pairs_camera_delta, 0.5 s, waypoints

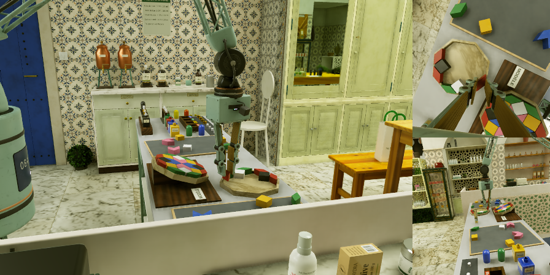R 67 98 1083, -1 96 27, -86 13 -50, 23. Camera 1204, 1 -96 -27

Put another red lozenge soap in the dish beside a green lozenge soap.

position x=+1 y=+21 z=+6 rotation rx=+0.0 ry=+0.0 rz=-0.1 grip=-23
